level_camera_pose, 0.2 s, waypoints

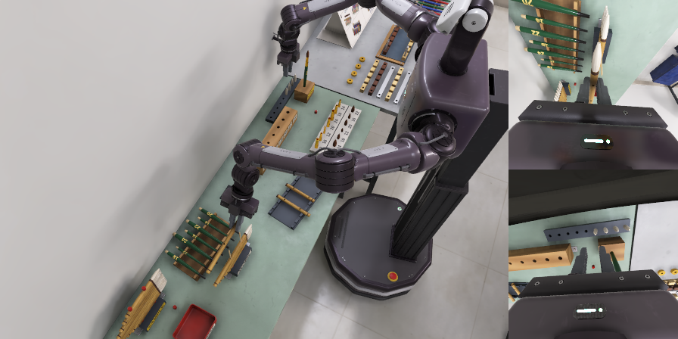R 111 1277 1331, 1 100 -2, 51 2 86, 22. L -94 1244 594, -20 90 -39, 89 0 -46, 12. Base. Camera 2220, -2 84 55, 100 3 0
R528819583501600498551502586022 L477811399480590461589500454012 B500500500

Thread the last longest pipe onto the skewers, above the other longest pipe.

R527831585500600500552500586022 L476812398480590461588500453000
